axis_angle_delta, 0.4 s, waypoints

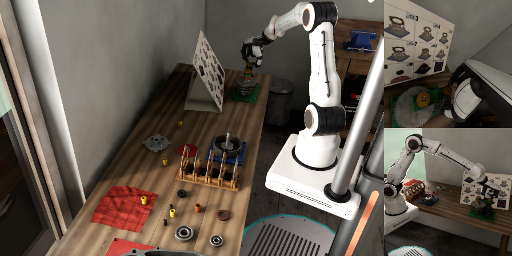R 546 -504 149, 2 -1 -100, 87 -50 3, 17, tips 22 41 154, 24 94 157, 9 64 89, -14 61 79, -31 59 72. Base. Camera -60 1152 1008, 40 -70 -59, -86 -51 1

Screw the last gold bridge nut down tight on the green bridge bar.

position: -0.2 0.0 3.5; rotation: 0.11 0.09 -0.99 0.4; gripper: 2.9; thumb: 0.2 -0.8 0.0; index: -0.1 0.9 -0.1; middle: 0.0 0.0 1.0; ring: 0.0 -0.4 1.0; little: 0.1 -0.4 0.9
base: 0.0 0.0 0.0
